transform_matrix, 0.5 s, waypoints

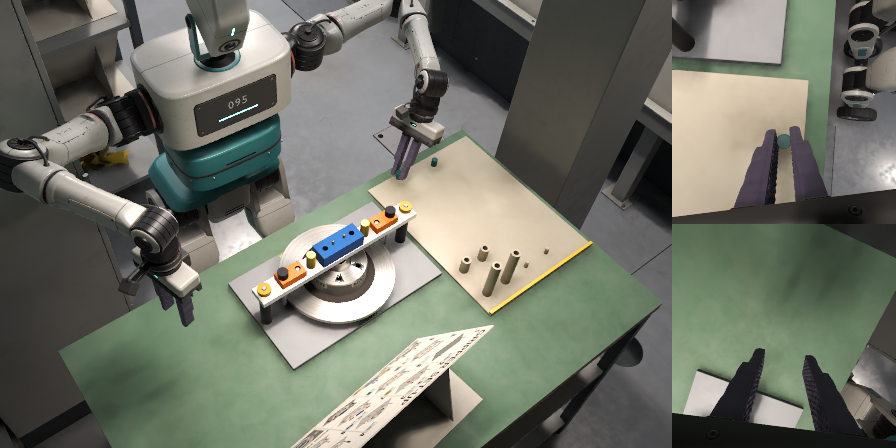R 484 -331 214, 0 0 -100, -96 -28 0, 45. L 320 358 47, 9 -33 -94, -96 -27 0, 15. Base. Camera 1218 -507 1414, -49 37 -79, 56 83 3
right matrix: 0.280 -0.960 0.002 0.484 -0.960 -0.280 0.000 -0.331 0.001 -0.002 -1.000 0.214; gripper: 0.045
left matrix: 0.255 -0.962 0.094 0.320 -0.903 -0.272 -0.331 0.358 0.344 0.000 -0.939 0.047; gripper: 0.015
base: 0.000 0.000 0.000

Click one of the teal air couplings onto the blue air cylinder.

right matrix: 0.280 -0.960 0.003 0.484 -0.960 -0.280 0.000 -0.331 0.000 -0.002 -1.000 0.214
left matrix: 0.385 -0.912 0.142 0.371 -0.856 -0.411 -0.316 0.212 0.346 0.000 -0.938 0.136; gripper: 0.000
